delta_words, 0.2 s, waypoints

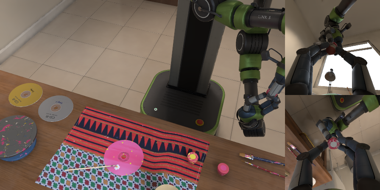R 413 585 558, 2 99 14, 63 -12 76, 22, tips 0 -19 144, 12 21 146, -12 20 146. L 409 609 565, 13 -98 -15, -99 -12 -6, 14, tips 0 14 143, 12 -16 144, -12 -18 147. Camera 702, 1 73 68, 100 -1 0

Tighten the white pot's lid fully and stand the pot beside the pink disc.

R right 1 down 1 cw 3 tipleft 1 close 15t500523489i500480493m500478491 L up 1 tipaway 0 close 14t500479489i500513495m500523490
